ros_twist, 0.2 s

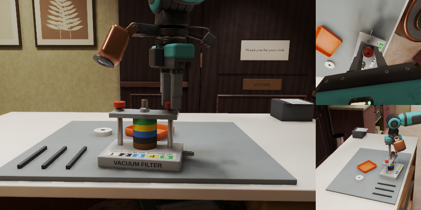R 693 -75 142, 0 0 -100, -100 6 0, 34. Base. Camera 219 211 231, 87 -47 -17, -47 -88 0

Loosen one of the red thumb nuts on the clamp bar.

twist: {linear: {x: -0.001, y: 0.001, z: -0.002}, angular: {x: -0.01, y: 0.01, z: -2.08}}
gripper: {position: 0.034}
cmd_vel: {linear: {x: 0.000, y: 0.000}, angular: {z: 0.00}}
